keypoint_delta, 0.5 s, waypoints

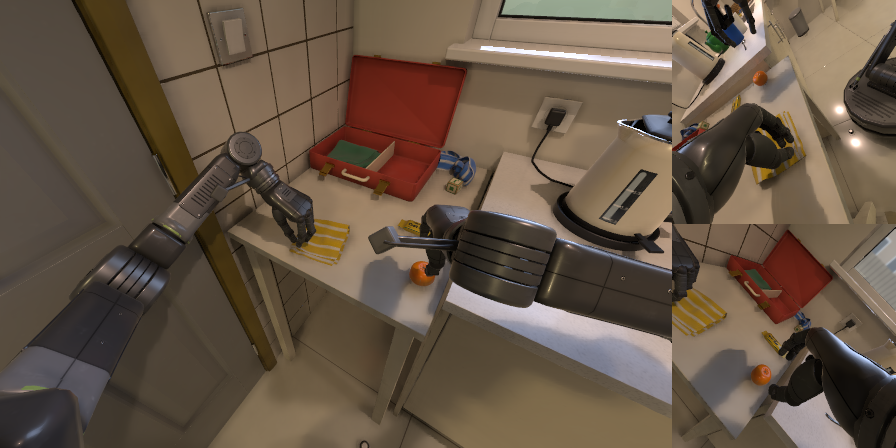R 152 355 309, 4 97 24, 17 -24 96, 49, tips 15 15 124, 24 79 125, 6 79 125, -10 40 66, -21 39 60. L -100 460 447, 5 100 -3, -92 5 40, 3, tips 15 -37 125, 24 -56 126, 6 -56 125, -10 -40 66, -22 -39 59. Base. Head 13 38. Camera 1338, -1 68 73, 100 2 0

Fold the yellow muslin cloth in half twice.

R500500500499501496500499505t500500500i500499500m500499500r500500500l500500500 L508489505462501503538498506t500518500i500481500m500482500r500500500l500500500 E500501
